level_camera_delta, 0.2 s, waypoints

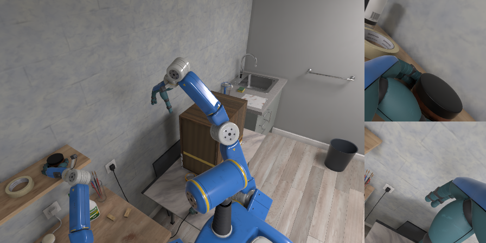R -110 506 870, 0 100 0, -70 0 71, 96, tips 15 -12 123, 21 106 124, 4 106 125. L -654 776 804, -39 25 88, 91 0 41, 69, tips 15 -5 124, 21 -89 125, 5 -89 125. Base. Camera 2174, -2 56 83, 100 3 0

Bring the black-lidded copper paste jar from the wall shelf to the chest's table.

R500500501500500500500 L500501501500500500480t503455491i499529497m500515498
